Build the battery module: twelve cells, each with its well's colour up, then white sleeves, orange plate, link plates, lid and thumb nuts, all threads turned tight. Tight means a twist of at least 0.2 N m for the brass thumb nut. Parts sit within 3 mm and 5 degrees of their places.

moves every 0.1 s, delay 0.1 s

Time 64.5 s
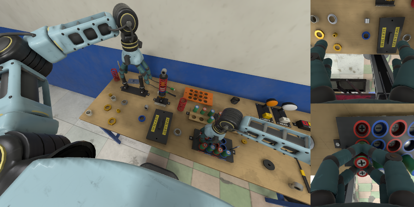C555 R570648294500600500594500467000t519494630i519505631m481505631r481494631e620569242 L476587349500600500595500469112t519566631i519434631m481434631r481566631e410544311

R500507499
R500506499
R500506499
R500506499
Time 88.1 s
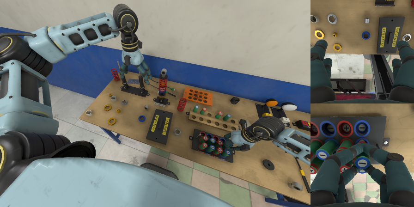C555 R597646285500600500595500467000t519496631i519507631m481506631r481495631e626564220 L476587349500600500595500469112t519566631i519434631m481434631r481566631e410544312

R499507499
R499507499
R500507499
R500507499e500499505
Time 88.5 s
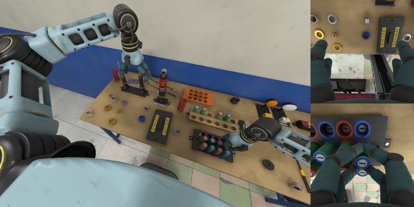C555 R596648285500600500595500467000t519496631i519507631m481506631r481495631e626564221 L476587349500600500595500469112t519566631i519434631m481434631r481566631e410544312

R500507499
R499507499
R499507499
R499506499
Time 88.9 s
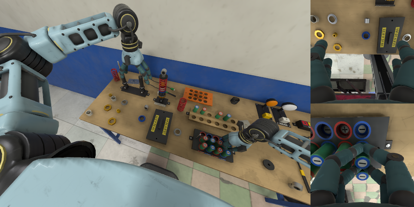C555 R596650285500600500595500467000t519496631i519507631m481506631r481495631e626564222 L476587349500600500595500469112t519566631i519434631m481434631r481566631e410544312

hold
R500502499
hold
hold
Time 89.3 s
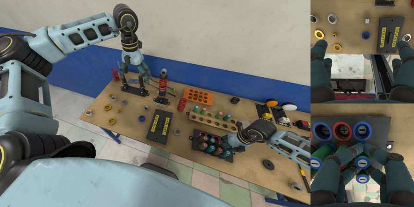C555 R596652285500600500595500467000t519496631i519507631m481506631r481495631e626564222 L476587349500600500595500469112t519566631i519434631m481434631r481566631e410544312

R500501499m500484492
R499502499t499505497i500490495m500490495r500510495
R499503499t499496499i500500498m500501498r500499498
Rt500490501i500507500m500508500r500491500
R500499499t500490501i500508501m500509501
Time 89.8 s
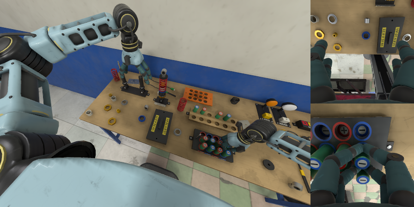C555 R596652285500600500595500467000t519494630i519508630m481507630r481493630e626565222 L476587349500600500595500469112t519566631i519434631m481434631r481566631e410544312

R500492499t500492501m500508501r500492501
R500480500
R499468500t500499500m500502500r500498500
R498455504
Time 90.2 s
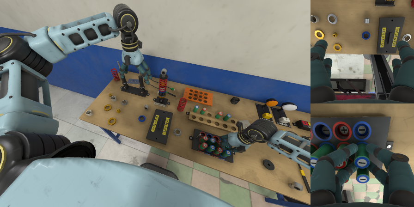C555 R596651285500600500595500467014t519485631i519514631m481515631r481485631e626564221 L476587349500600500595500469112t519566631i519434631m481434631r481566631e410544312

R496448511
R492457529
R488473546
R484487560
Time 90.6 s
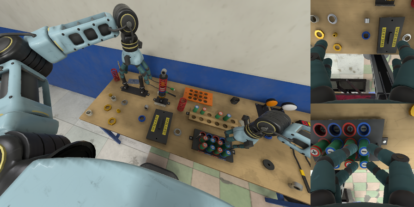C555 R595636290500600500595500467014t519485631i519515631m481515631r481485631e626561225 L476587349500600500595500469112t519566631i519434631m481434631r481566631e410544312

R482495567e484504567
R481498569
R480499570
R480499570
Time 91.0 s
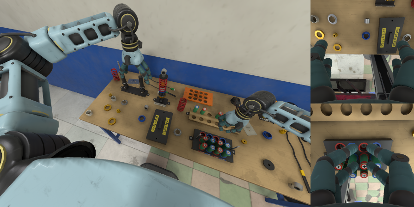C555 R590634310500600499595500467014t519485631i519515631m481515631r481485631e620563244 L476587349500600500595500469112t519566631i519434631m481434631r481566631e410544311

R480499570
R481501569
R482504566
R486516550
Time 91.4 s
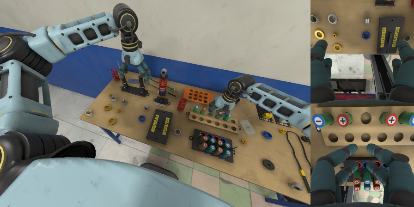C555 R585634331499600499595500467014t519485631i519515631m481515631r481485631e608565263 L476587349500600500595500469112t519566631i519434631m481434631r481566631e410544311

R491528533
R495532516
R499528506
R500519501
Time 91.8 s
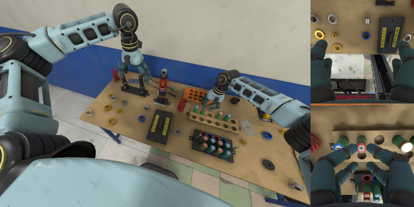C555 R581641342499600499595500467014t519485631i519515631m481515631r481485631e599569270 L476587348500600500595500469112t519566631i519434631m481434631r481566631e410544311

hold
hold
hold
hold
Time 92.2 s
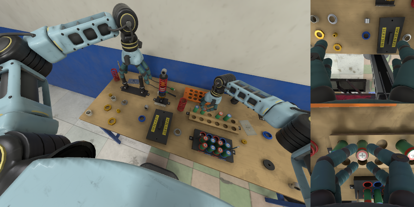C555 R581645343500600500595500467014t519485631i519515631m481515631r481485631e598570270 L476587349500600500595500469112t519566631i519434631m481434631r481566631e410544311

R501500498
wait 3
R501499498
hold
hold
